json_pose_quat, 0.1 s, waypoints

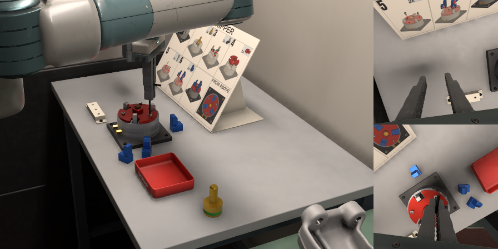R 532 105 141, -1 0 -100, -80 -59 1, 4. L 629 379 147, 0 0 -100, -27 -96 0, 39. Base. Camera -148 -961 735, 53 70 -48, 80 -60 1
{"right": {"position": [0.532, 0.105, 0.141], "rotation": [0.002, 0.893, -0.450, -0.002], "gripper": 0.004}, "left": {"position": [0.629, 0.379, 0.147], "rotation": [0.002, 0.991, -0.135, 0.000], "gripper": 0.039}, "base": [0.000, 0.000, 0.000]}

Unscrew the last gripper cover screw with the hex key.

{"right": {"position": [0.532, 0.106, 0.139], "rotation": [0.003, 0.999, 0.045, -0.002], "gripper": 0.000}, "left": {"position": [0.629, 0.379, 0.148], "rotation": [0.008, 0.991, -0.134, -0.001]}}
